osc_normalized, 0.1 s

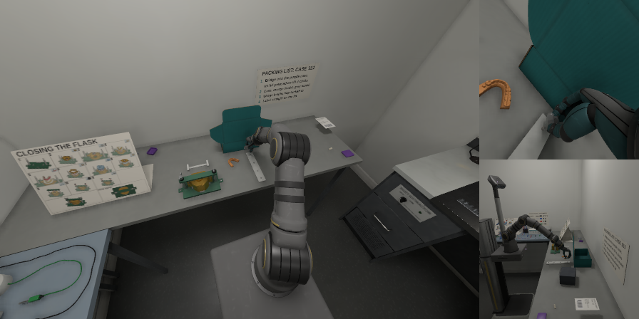R 618 -130 58, 0 0 -100, 100 2 0, 10, tips 12 28 104, 19 50 105, 3 50 105. Base. Camera 15 133 705, 63 -21 -74, -32 -95 0

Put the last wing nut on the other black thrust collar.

[-0.040, 0.080, 0.083, -0.001, -0.002, 0.188, 1.00, 0.002, 0.012, -0.003, -0.003, -0.008, 0.000, 0.000, 0.000, 0.000, 0.000, 0.000, 0.000]
